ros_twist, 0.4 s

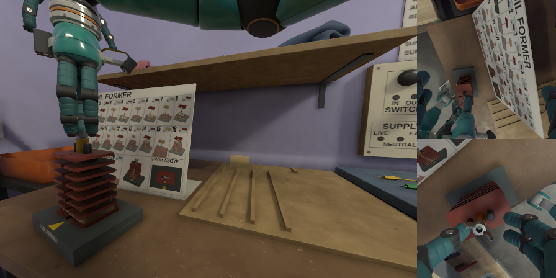R 429 191 181, -3 1 -100, -81 -59 2, 39, tips 0 -28 145, 12 28 147, -12 28 146. L 562 292 400, 14 -5 -99, 75 -64 14, 126, tips 0 75 145, 12 -74 147, -12 -74 147. Base. Head -3 6. Camera 183 -5 182, 99 -6 -10, -6 -100 0

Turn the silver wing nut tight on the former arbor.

right_twist: {linear: {x: -0.029, y: -0.075, z: 0.001}, angular: {x: 0.00, y: -0.01, z: 0.53}}
right_gripper: {position: 0.042}
right_thumb: {thumb_x: 0.000, thumb_y: -0.002, thumb_z: 0.000}
right_index: {index_x: 0.000, index_y: 0.000, index_z: 0.000}
right_middle: {middle_x: 0.000, middle_y: 0.000, middle_z: 0.000}
left_twist: {linear: {x: 0.000, y: 0.000, z: 0.000}, angular: {x: 0.00, y: 0.00, z: 0.00}}
left_gripper: {position: 0.126}
left_thumb: {thumb_x: 0.000, thumb_y: 0.000, thumb_z: 0.000}
left_index: {index_x: 0.000, index_y: 0.000, index_z: 0.000}
left_middle: {middle_x: 0.000, middle_y: 0.000, middle_z: 0.000}
cmd_vel: {linear: {x: 0.000, y: 0.000}, angular: {z: 0.000}}
head: {pan: 0.00, tilt: 0.00}
